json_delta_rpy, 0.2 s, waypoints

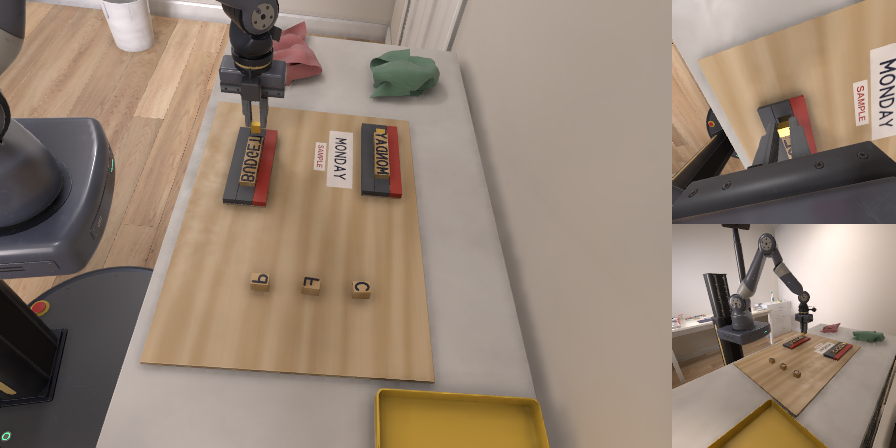R 423 197 67, 0 0 -100, 98 -18 0, 17. Camera 414 -495 647, 17 59 -79, 98 -15 10

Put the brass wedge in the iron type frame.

{"arm": {"position": {"x": 0.4, "y": 0.5, "z": -6.0}, "rotation": {"roll": 0.4, "pitch": 0.1, "yaw": -0.7}, "grip": 0.09}}
